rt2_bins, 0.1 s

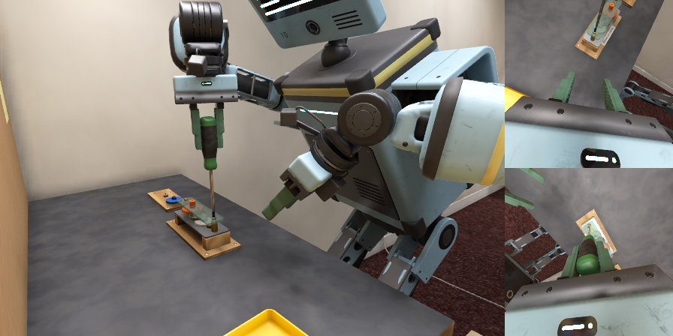R 487 77 222, 0 2 -100, 98 -17 -1, 29. L 409 210 125, 32 -58 -75, -87 -49 1, 50. Base. Camera 658 641 322, -41 -88 -25, -91 42 -2

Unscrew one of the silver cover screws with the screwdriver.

0 128 128 128 129 128 168 254 128 128 128 128 128 128 138 128 128 128
